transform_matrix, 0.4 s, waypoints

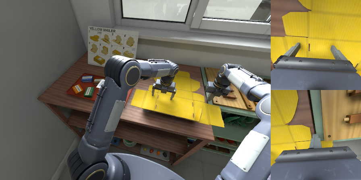R 613 -278 21, 0 0 -100, 2 -100 0, 0. L 549 8 15, 1 0 -100, 3 -100 0, 109. Base. Head 18 48. Camera 46 24 595, 64 21 -74, 32 -95 0
right matrix: 1.000 0.021 0.003 0.613 0.021 -1.000 -0.001 -0.278 0.003 0.002 -1.000 0.021; gripper: 0.000
left matrix: 0.999 0.031 0.008 0.549 0.031 -1.000 0.000 0.008 0.008 0.000 -1.000 0.015; gripper: 0.109
base: 0.000 0.000 0.000
head: 0.322 0.836

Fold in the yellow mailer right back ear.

right matrix: 0.999 0.039 0.003 0.621 0.039 -0.999 -0.001 -0.275 0.003 0.002 -1.000 0.013
left matrix: 1.000 0.018 0.000 0.547 0.018 -1.000 0.017 0.009 0.000 -0.017 -1.000 -0.001; gripper: 0.110
head: 0.319 0.836
